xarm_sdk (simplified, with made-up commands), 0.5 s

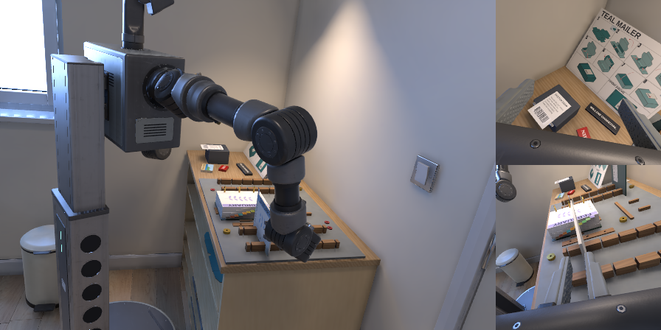R 296 -466 142, 43 85 -30, 88 -47 -4, 18. L 584 341 320, 85 20 -49, 24 -97 2, 110. Base. Camera -417 -1123 652, 62 71 -33, 77 -62 12
right.set_servo_cartesian([296.1, -465.9, 141.9, -172.4, -72.2, 55.0])
right.set_gripper_position(137)
left.set_servo_cartesian([584.3, 341.3, 320.4, 177.8, -60.7, 15.6])
left.set_gripper_position(850)
base.move(0.0, 0.0, 0.0)

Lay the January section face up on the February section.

right.set_servo_cartesian([322.6, -428.2, 124.5, -180.6, -70.0, 65.8])
left.set_servo_cartesian([584.3, 341.6, 320.3, 177.7, -60.7, 15.6])
base.move(0.1, -0.1, 0.0)
